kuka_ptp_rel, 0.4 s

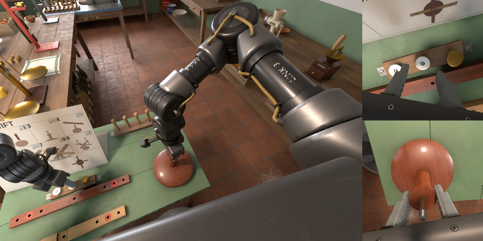R joints 98 3 -116 121 -64 -6 101, 374 -57 150, 0 0 -100, 97 24 0, 42. L joints 88 55 -124 114 -58 -14 -60, 405 386 66, 0 0 -100, -41 -91 0, 48. Torso joints 816. Base. Camera 121 -20 704, 58 -17 -80, -28 -96 0

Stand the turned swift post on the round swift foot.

R: PTP_REL {A1 -1.55, A2 0.41, A3 2.02, A4 -0.45, A5 -2.50, A6 -0.11, A7 49.48}
R: GRIP(29.6)
L: PTP_REL {A1 -0.05, A2 0.03, A3 0.00, A4 -0.06, A5 0.06, A6 0.01, A7 -0.10}
